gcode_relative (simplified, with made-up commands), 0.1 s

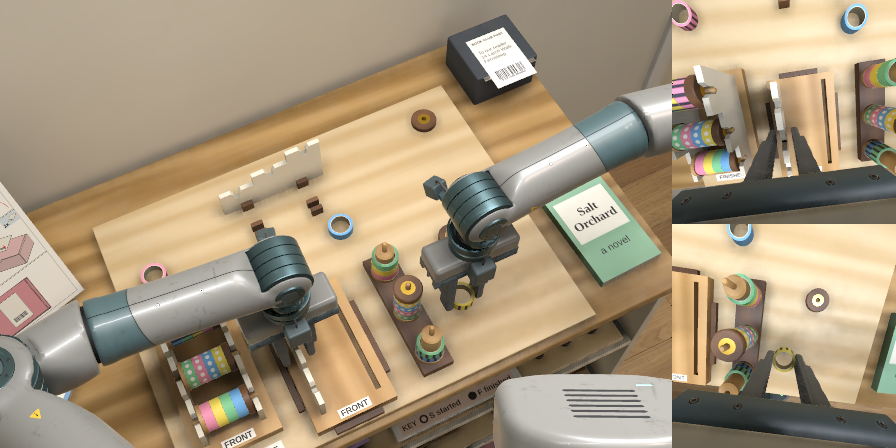R 446 -148 63, 0 0 -100, -1 -100 0, 38. L 470 113 73, 0 0 -100, 0 -100 0, 28. Base. Camera -10 209 1279, 47 -17 -87, -42 -90 -5

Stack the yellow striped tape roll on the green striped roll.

T1 G91 G1 X-7.5 Y11.9 Z18.7 A0.0 B0.0 C0.0 S36.5
T2 G91 G1 X0.7 Y0.8 Z19.6
